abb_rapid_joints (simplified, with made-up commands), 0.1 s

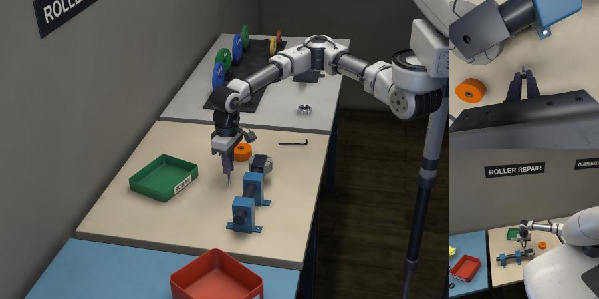R joints 60 93 -95 105 -89 84 -110, 732 -65 60, 1 0 -100, 42 91 0, 11. Torso joints 673. Base. Camera 674 1361 984, 4 -86 -52, -100 -2 -5
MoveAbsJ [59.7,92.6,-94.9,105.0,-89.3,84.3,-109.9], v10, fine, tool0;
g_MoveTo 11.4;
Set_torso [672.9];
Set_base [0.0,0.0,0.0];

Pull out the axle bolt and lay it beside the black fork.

MoveAbsJ [59.6,92.4,-95.2,104.9,-89.6,84.1,-110.0], v30, fine, tool0;
g_MoveTo 0.3;
Set_base [0.1,0.0,0.0];
